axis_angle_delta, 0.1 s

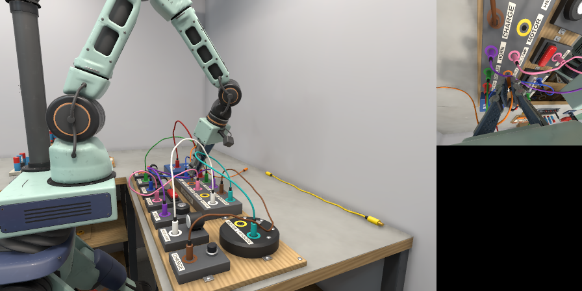R 349 96 85, -24 40 -88, -87 -50 1, 11. Base. Camera 86 -690 309, 40 90 -17, 92 -40 1

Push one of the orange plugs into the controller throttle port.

position: 0.0 0.0 -0.1; rotation: 0.98 0.21 0.00 0.7; gripper: 0.0
